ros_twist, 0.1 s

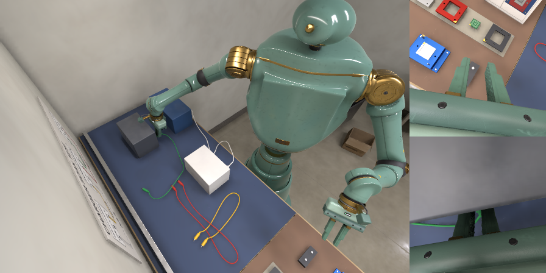R 171 -638 848, 13 -8 -99, -49 -87 1, 11. L 485 206 1015, 64 -11 -76, -17 -99 0, 24. Base. Camera 798 -79 1778, -58 -25 -77, -36 93 -3

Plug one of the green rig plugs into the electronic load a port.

right_twist: {linear: {x: 0.017, y: -0.007, z: 0.008}, angular: {x: 0.00, y: 0.00, z: 0.00}}
right_gripper: {position: 0.009}
left_twist: {linear: {x: 0.000, y: 0.000, z: 0.000}, angular: {x: 0.00, y: 0.00, z: 0.00}}
left_gripper: {position: 0.024}
cmd_vel: {linear: {x: 0.000, y: 0.000}, angular: {z: 0.00}}
